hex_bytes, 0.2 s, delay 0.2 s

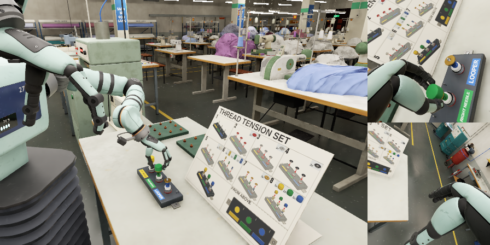R -154 112 292, 0 100 0, 99 0 -15, 81, tips 13 -10 103, 18 89 104, 3 90 105. L -94 454 741, 1 100 -1, -100 1 6, 28, tips 13 -19 105, 20 -60 105, 5 -59 105. Base. Camera 1336, 0 37 93, 100 1 0

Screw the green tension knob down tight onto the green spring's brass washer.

7F58038048008008000008008008008008008008008008008098047F78037F8699A8C800800800800800800800800800800800800
